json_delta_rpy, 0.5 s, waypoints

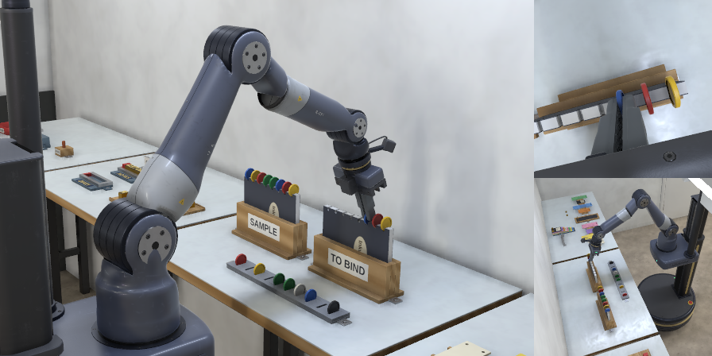R 654 36 999, 35 0 -94, 1 -100 0, 4. Base. Camera -542 -1137 1569, 59 76 -28, 79 -61 1

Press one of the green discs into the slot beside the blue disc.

{"arm": {"position": {"x": 0.1, "y": 0.1, "z": -2.3}, "rotation": {"roll": 0.0, "pitch": 0.1, "yaw": 0.0}, "grip": 0.14}, "base": {"forward": 0.0, "left": -0.1, "turn_left": 0.0}}
